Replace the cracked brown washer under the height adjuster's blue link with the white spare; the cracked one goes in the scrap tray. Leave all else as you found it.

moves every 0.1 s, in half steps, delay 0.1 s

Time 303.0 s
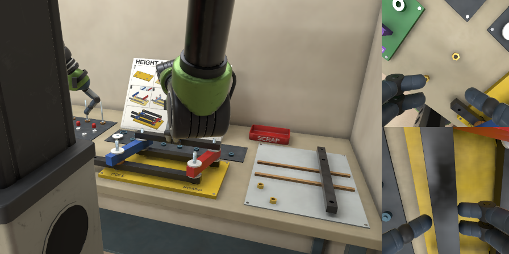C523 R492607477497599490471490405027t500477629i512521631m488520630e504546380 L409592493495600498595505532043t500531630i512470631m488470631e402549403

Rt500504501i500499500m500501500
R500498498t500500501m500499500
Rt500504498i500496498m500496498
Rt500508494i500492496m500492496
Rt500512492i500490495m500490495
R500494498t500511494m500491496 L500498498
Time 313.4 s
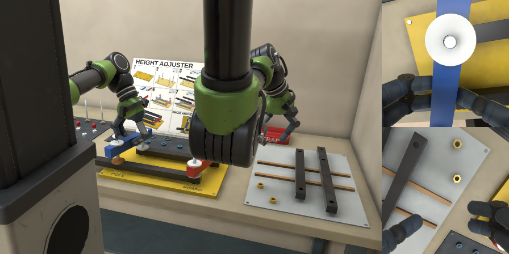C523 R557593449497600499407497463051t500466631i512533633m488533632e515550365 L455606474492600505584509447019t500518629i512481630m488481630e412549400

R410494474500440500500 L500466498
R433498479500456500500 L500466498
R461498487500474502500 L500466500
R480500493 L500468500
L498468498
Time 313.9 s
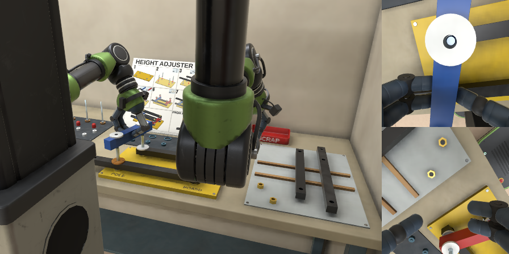C523 R541591445498600498426497433051t500466631i512533633m488533632e510552352 L455600474492600505584509447019t500518628i512481630m488481630e412549401

L498468498
L498466498
L500466498
L500474498
hold
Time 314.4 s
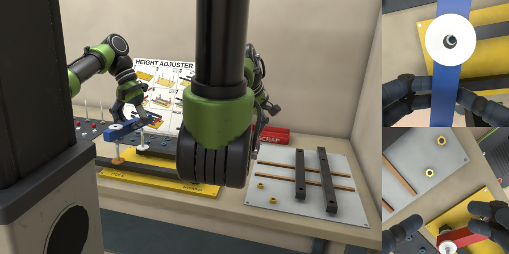C523 R541592445497600498427497432051t500466631i512533633m488533632e510552351 L455594474492600505584509447019t500518628i512481630m488481630e412549401

hold
hold
hold
L523496492
L545496483
L572496475
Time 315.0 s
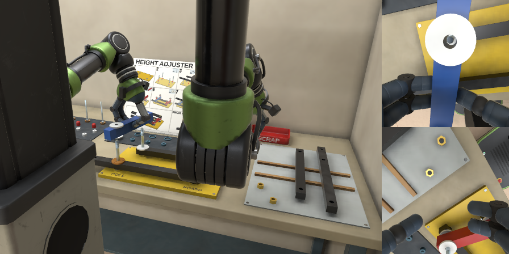C523 R541592445497600498427497432051t500466631i512533633m488533632e510552351 L457593473492600504584509447019t500518628i512481630m488481630e413549402

R500498498 L586498472
L592502470498500498500
L590510470
L572532475
L551554482
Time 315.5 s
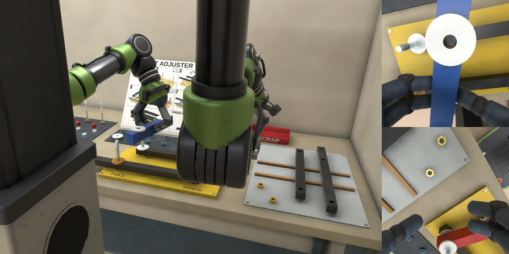C523 R541592445497600498427497432051t500466631i512533633m488533632e510552351 L473593469492600504584509447019t500518628i512481630m488481630e417548403

L529572488
L513580493
L502570496
L498556498
L498540498
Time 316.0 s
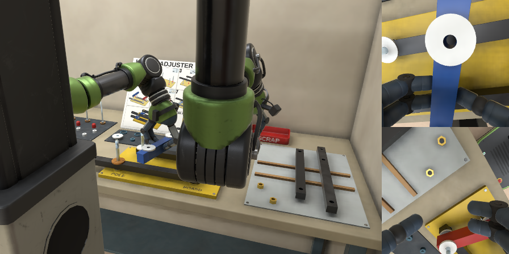C523 R541592445497600498427497432051t500466631i512533633m488533632e510552351 L480607467492600503585508447019t500518628i512481630m488481630e419548403

L498532498
L498520498
hold
hold
Lt500489495i500510495m500510495
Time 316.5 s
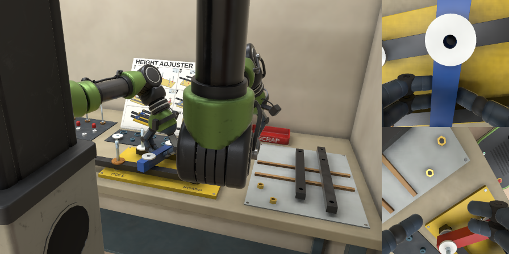C523 R541592445497600498427497432051t500466631i512533633m488533632e510552351 L479614467493600504585508447019t500518628i512481630m488481630e419548403

hold
hold
L500498498t500494497i500505498m500505498
Lt500500499i500500501m500500501
Lt500501499i500498500m500498500
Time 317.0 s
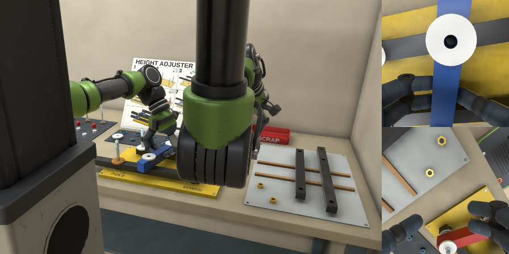C523 R541592445497600498427497432051t500466631i512533633m488533632e510552351 L479614466493600504585508447020t500518629i512481630m488481630e419548403

Lt500502500i500497500m500497500
Lt500503499i500496499m500496499
Lt500508500i500493500m500493500
Lt500508500
hold
hold
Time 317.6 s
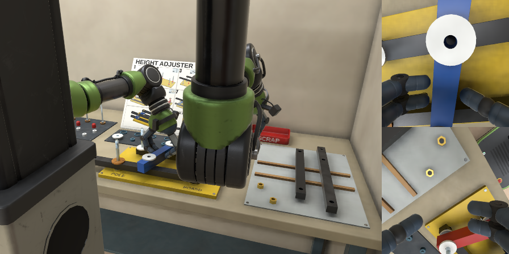C523 R541592445497600498427497432051t500466631i512533633m488533632e510552351 L480614466493600504585508447035t500526629i512474631m488474630e419548403

hold
L498486498
L498462498
L498432500
L498404500
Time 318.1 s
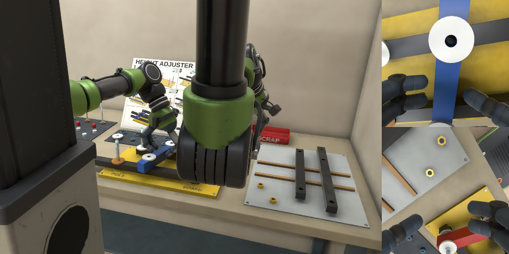C523 R541592445497600498427497432051t500466631i512533633m488533632e510552351 L480611466493600504585508447039t500529629i512473631m488473630e419548403

L494394506500496500500t500506502i500494502m500494502
L485402515500490500500
L469428536500480500500
L450458561498466500500
L432482583498452498500
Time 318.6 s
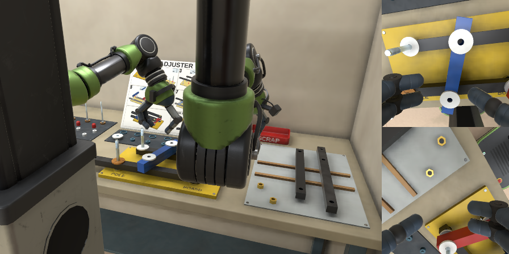C523 R541592445497600498427497432051t500466631i512533633m488533632e510552351 L477593470493600504588508453050t500534631i512467633m488467632e419548404

L419498599498442498500
R484500501500498500500 L410504604500438498500
R460500505500494500500 L408506608500436498500
R427500511500488498500 L408506608502436498500
R397502517500482498500 L408506610502436498500
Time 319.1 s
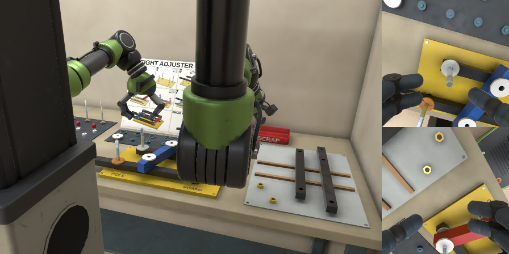C523 R538592446497600498428497431051t500466631i512533633m488533632e510552351 L460592491494600499600506492050t500535631i512467633m488467632e416546411

R374504521500480500500 L408506610502436498500
R362504524500478500500 L408506610502436498500
R356504526500476502500 L412516606502440498500
R354502526500476502500 L419534597504444500500
R354504526500476502500 L434558580504454500500
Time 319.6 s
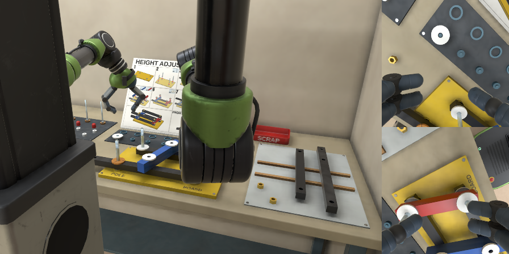C523 R511593451499600498439497421051t500466631i512533633m488533632e510552353 L442595513497600497593504537051t500535631i512467633m488467632e412542422

R354502524500476502500 L452580555504466500500
R354504524500476502500 L472586532502478500500
R354502524500476502500 L485576513
R354502524502476502500 L496554502
R354502526502476502500 L500530498
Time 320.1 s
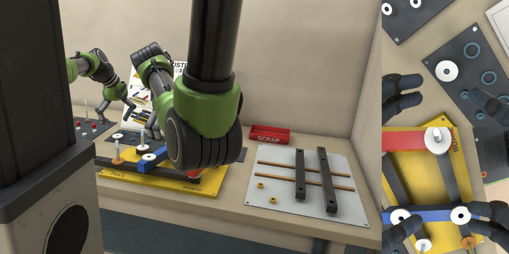C523 R481594456499600497453497412051t500466631i512533633m488533632e506551361 L433610523498600497584504554051t500535631i512467633m488467632e410538430

R358504524500478502500
R366502523500478502500
R384502520500482502500
R409500516502484502500
R439500508
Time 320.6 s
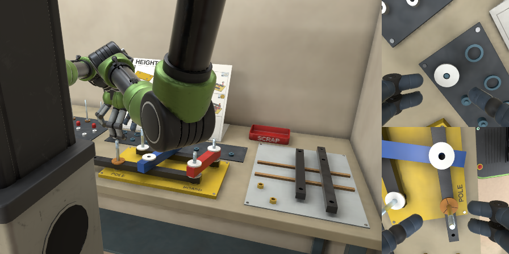C523 R454594461499600497467497406051t500466631i512533633m488533632e496548373 L433613523497600497584504555051t500535631i512467633m488467632e410537431

R468498504
hold
hold
hold
hold
hold
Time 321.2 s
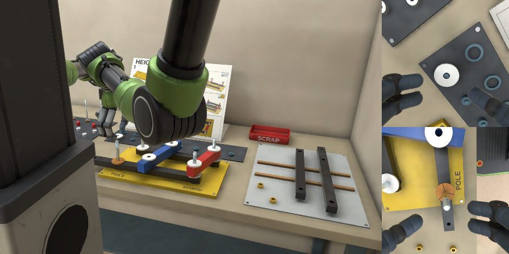C523 R448595462499600498470497405051t500466631i512533633m488533632e492546376 L433613523497600497584504555051t500535631i512467633m488467632e410537431

hold
L502496498
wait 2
R502520496 L504510498502500500500
R502544496498498500500 L504524498
R502574494 L504538496
R500590496 L504542496
R502592496 L502542496
